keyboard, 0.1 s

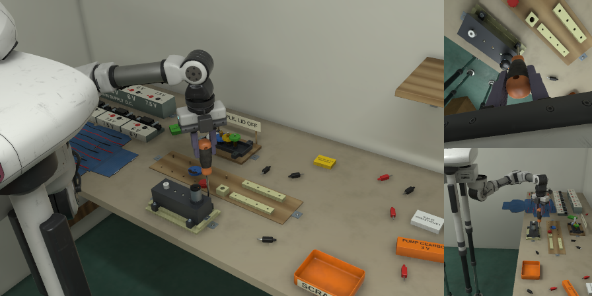R -85 691 1052, 0 100 -1, 96 1 28, 31. Camera 892, -3 55 84, 100 6 0

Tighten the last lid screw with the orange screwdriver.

> a1 e12 x9
